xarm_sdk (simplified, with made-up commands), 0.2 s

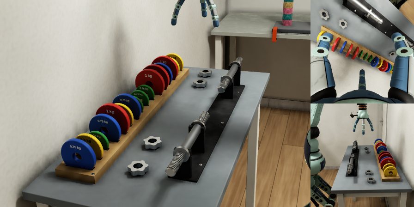R 433 -173 297, 0 0 -100, 0 100 0, 142, tips 0 -82 147, 71 41 147, -70 41 147. Base. Camera 50 1155 635, 35 -84 -42, -93 -36 -6
arm.set_servo_cartesian([433.4, -172.6, 297.1, -180.0, 0.0, -180.0])
arm.set_gripper_position(850)
arm.move_thumb(0.0, -81.6, 146.7)
arm.move_index(70.5, 40.6, 146.8)
arm.move_middle(-70.5, 40.6, 146.8)
base.move(0.0, 0.0, 0.0)

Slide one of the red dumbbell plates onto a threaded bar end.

arm.set_servo_cartesian([451.6, -185.3, 290.6, -180.0, 0.0, -180.0])
arm.set_gripper_position(742)
arm.move_thumb(0.0, -69.6, 146.8)
arm.move_index(60.0, 34.3, 146.9)
arm.move_middle(-60.0, 34.3, 146.9)
base.move(0.0, 0.1, 0.0)
